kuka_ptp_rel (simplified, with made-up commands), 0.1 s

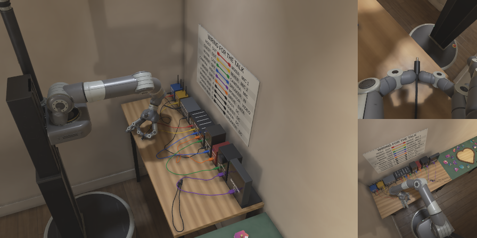R joints 8 84 44 84 152 -98 131, 456 113 18, -50 -39 -77, -71 69 11, 4, tips 0 -15 159, 30 104 172, 0 12 161, -30 110 169. Torso joints 923. Base. Camera 155 -1349 1382, 26 72 -64, 94 -35 -1

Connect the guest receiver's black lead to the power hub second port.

PTP_REL {A1 -0.12, A2 -1.47, A3 1.41, A4 1.79, A5 -1.16, A6 -1.98, A7 -0.77}
GRIP(0.0)
SET_thumb({thumb_x 0.0, thumb_y -1.9, thumb_z 1.1})
SET_index({index_x 0.0, index_y -1.7, index_z 1.6})
SET_middle({middle_x 0.0, middle_y 1.6, middle_z 1.3})
SET_torso({t1 2.3})
